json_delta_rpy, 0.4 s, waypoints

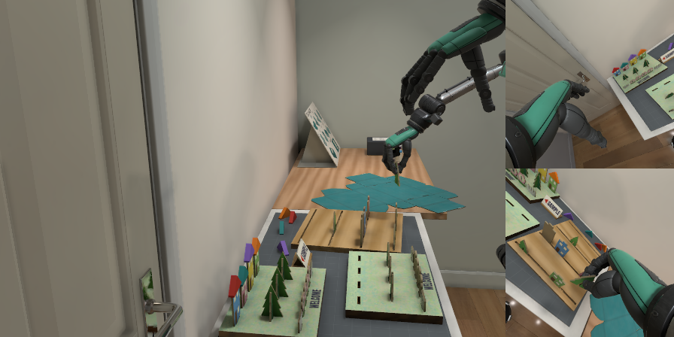R 361 -338 199, 0 0 -100, 98 18 0, 0, tips 15 39 124, 24 54 125, 7 54 125, -10 41 57, -22 41 51. L 348 430 507, 0 0 -100, -100 -1 0, 96, tips 15 12 123, 21 -106 124, 4 -106 125, -13 -107 122, -28 -104 102. Base. Camera 485 1252 621, 20 -95 -25, -98 -20 -4

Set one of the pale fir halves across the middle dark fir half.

{"right": {"position": {"x": 8.4, "y": 70.6, "z": 70.6}, "rotation": {"roll": 0.1, "pitch": 0.1, "yaw": 14.3}, "thumb": {"thumb_x": 1.0, "thumb_y": 10.8, "thumb_z": -3.9}, "index": {"index_x": -1.3, "index_y": -5.7, "index_z": -2.4}, "middle": {"middle_x": -0.9, "middle_y": -5.1, "middle_z": -2.4}, "ring": {"ring_x": -0.5, "ring_y": 1.3, "ring_z": -0.7}, "little": {"little_x": 0.5, "little_y": -0.4, "little_z": 0.1}}, "left": {"position": {"x": 0.4, "y": 0.1, "z": -0.4}}, "base": {"forward": 0.0, "left": 0.1, "turn_left": 0.0}}
